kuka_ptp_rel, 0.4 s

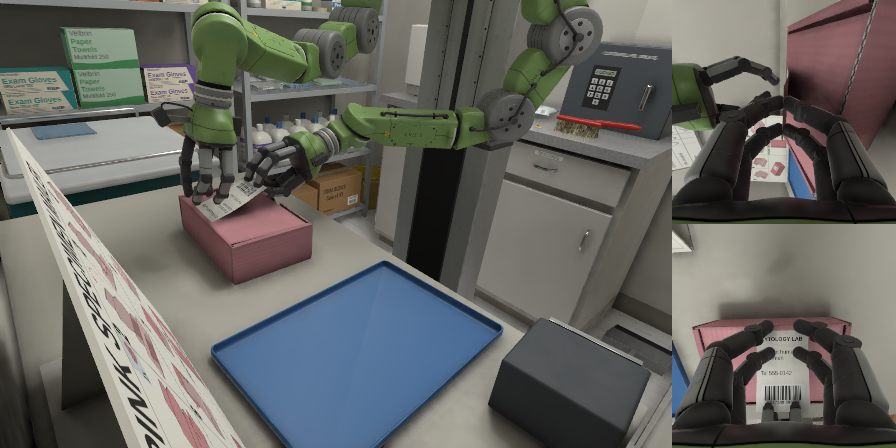R joints -23 27 35 42 137 115 -105, 636 13 991, 20 -1 -98, -2 -100 0, 21, tips 19 -18 147, 18 18 147, -18 18 147, -18 -19 147. L joints -39 -39 54 75 105 48 -124, 536 20 992, 95 -1 -31, -31 0 -95, 0, tips 18 5 145, 18 -6 146, -18 -6 146, -18 4 146. Torso joints 808. Base. Camera 884 654 1279, -58 -67 -46, -77 63 5

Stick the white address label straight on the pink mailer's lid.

R: PTP_REL {A1 -0.02, A2 0.03, A3 -2.55, A4 0.00, A5 1.88, A6 -3.62, A7 2.10}
L: PTP_REL {A1 -0.46, A2 0.18, A3 -1.14, A4 -0.19, A5 -1.36, A6 -0.11, A7 1.90}
L: GRIP(0.1)
